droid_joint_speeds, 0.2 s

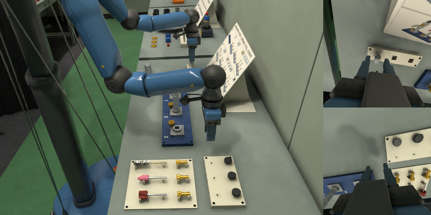R joints 30 10 93 0 -104 -15, 443 -426 90, 0 0 -100, -26 -97 0, 36. L joints 0 29 63 0 -92 -16, 609 219 76, 0 0 -100, -26 -96 0, 40. Torso joints 809. Base. Camera 131 -1085 707, 18 80 -57, 97 -25 -5

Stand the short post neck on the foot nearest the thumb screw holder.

[0.00, 0.00, 0.00, 0.00, 0.00, 0.00, 0.62, 0.00, 0.01, -0.18, 0.00, 0.17, 0.00, 0.57, 0.000, 0.000, 0.000, 0.00]
